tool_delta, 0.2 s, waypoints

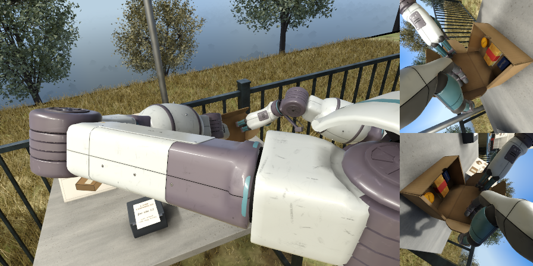R 178 543 989, -8 59 81, -98 10 -17, 58, tips 22 19 153, 30 97 155, 6 97 155. L -28 545 900, -54 58 60, -79 -12 -60, 57, tips 21 -20 153, 30 -97 155, 5 -98 155. Base. Camera 722, -5 49 87, 99 10 0

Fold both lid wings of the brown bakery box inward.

R502501494483504494497t501503500i500500500m500500500 L501498494517504506499t501499499i500500500m500500500 B500500500
